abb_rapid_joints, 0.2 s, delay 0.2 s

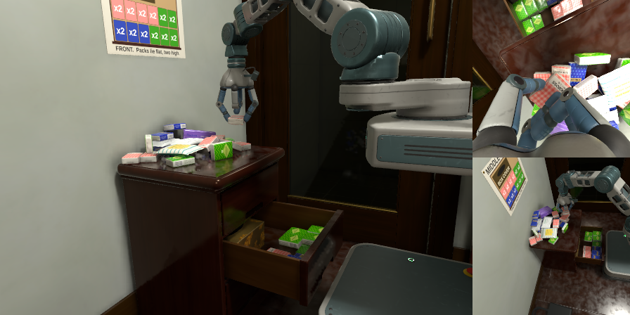R joints -46 71 44 70 -1 64 -47, 621 -89 678, 3 -1 -100, 93 38 2, 38, tips 0 -28 158, -23 0 97, 0 29 158, 15 0 129. Torso joints 354. Base. Camera 45 853 793, 52 -83 -23, -85 -52 -4
MoveAbsJ [-45.8,71.2,44.5,70.3,-0.7,63.7,-46.8], vmax, fine, tool0;
g_MoveTo 37.7;
Set_thumb [0.0,-27.7,157.9];
Set_index [-22.8,0.0,96.8];
Set_middle [0.0,29.1,158.3];
Set_ring [14.9,0.0,129.4];
Set_torso [353.6];
Set_base [0.0,0.0,0.0];

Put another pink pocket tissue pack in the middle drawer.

MoveAbsJ [-58.6,88.4,31.4,93.0,-0.9,54.9,-65.7], vmax, fine, tool0;
g_MoveTo 23.3;
Set_thumb [0.0,-25.9,157.2];
Set_index [-23.6,0.0,98.1];
Set_middle [0.0,26.2,157.8];
Set_ring [17.4,0.0,126.8];
